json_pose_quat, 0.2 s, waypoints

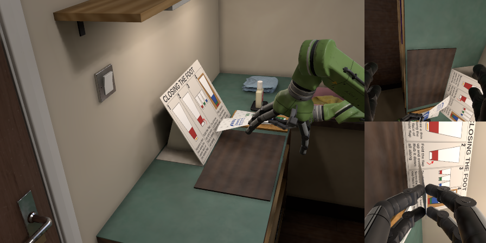R 691 -67 903, 98 1 -21, 21 0 98, 0, tips 18 -7 149, 18 8 149, -18 8 149, -18 -8 148. L 629 348 1063, 32 -18 -93, 95 6 32, 126, tips 19 74 147, 18 -74 146, -18 -74 146, -18 74 146. Base. Camera 539 1230 1572, 33 -82 -46, -94 -34 -6
{"right": {"position": [0.691, -0.067, 0.903], "rotation": [0.444, 0.548, 0.551, 0.447], "gripper": 0.000, "thumb": [0.018, -0.007, 0.149], "index": [0.018, 0.008, 0.149], "middle": [-0.018, 0.008, 0.149], "ring": [-0.018, -0.008, 0.148]}, "left": {"position": [0.629, 0.348, 1.063], "rotation": [0.183, 0.684, 0.705, 0.048], "gripper": 0.126, "thumb": [0.019, 0.074, 0.147], "index": [0.018, -0.074, 0.146], "middle": [-0.018, -0.074, 0.146], "ring": [-0.018, 0.074, 0.146]}, "base": [0.000, 0.000, 0.000]}

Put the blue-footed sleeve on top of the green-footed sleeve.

{"right": {"position": [0.693, -0.113, 0.902], "rotation": [0.448, 0.548, 0.549, 0.445], "thumb": [0.018, 0.002, 0.145], "index": [0.018, -0.004, 0.144], "middle": [-0.018, -0.003, 0.144], "ring": [-0.018, 0.003, 0.144]}, "left": {"position": [0.628, 0.348, 1.064], "rotation": [0.182, 0.684, 0.705, 0.048], "thumb": [0.019, 0.075, 0.147]}}
